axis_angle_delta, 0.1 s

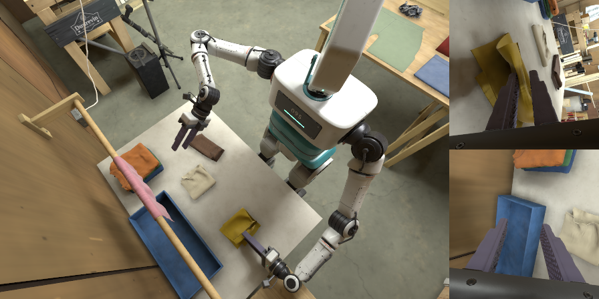R 522 -250 290, 71 2 -70, -70 -3 -71, 50. L 519 182 50, 9 -95 -30, -15 -31 94, 17. Base. Camera 611 214 1152, -24 -35 -91, -78 62 -4

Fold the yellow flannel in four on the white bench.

right rotation: -0.36 -0.92 0.17 0.1
left position: -0.1 1.0 0.0
base: 0.0 0.0 0.0
